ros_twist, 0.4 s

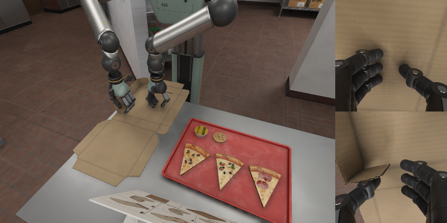R 589 -77 933, 0 4 -100, 0 100 4, 30, tips 0 -25 145, 23 22 147, 0 23 147, -23 23 146. L 466 49 899, 1 0 -100, -1 100 0, 23, tips 0 21 143, 23 -20 145, 0 -20 145, -23 -20 145. Base. Camera 1130 417 1526, -67 -32 -67, -41 91 -3

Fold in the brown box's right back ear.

right_twist: {linear: {x: -0.083, y: -0.037, z: -0.014}, angular: {x: -0.37, y: -0.01, z: 0.00}}
right_gripper: {position: 0.029}
right_thumb: {thumb_x: 0.000, thumb_y: 0.003, thumb_z: -0.001}
right_index: {index_x: 0.000, index_y: 0.000, index_z: 0.000}
right_middle: {middle_x: 0.000, middle_y: 0.000, middle_z: 0.000}
right_ring: {ring_x: 0.000, ring_y: 0.000, ring_z: 0.000}
left_twist: {linear: {x: 0.000, y: 0.002, z: 0.000}, angular: {x: 0.00, y: 0.00, z: 0.00}}
left_gripper: {position: 0.029}
left_thumb: {thumb_x: 0.000, thumb_y: 0.000, thumb_z: 0.000}
left_index: {index_x: 0.000, index_y: 0.000, index_z: 0.000}
left_middle: {middle_x: 0.000, middle_y: 0.000, middle_z: 0.000}
left_ring: {ring_x: 0.000, ring_y: 0.000, ring_z: 0.000}
cmd_vel: {linear: {x: 0.000, y: 0.000}, angular: {z: 0.000}}
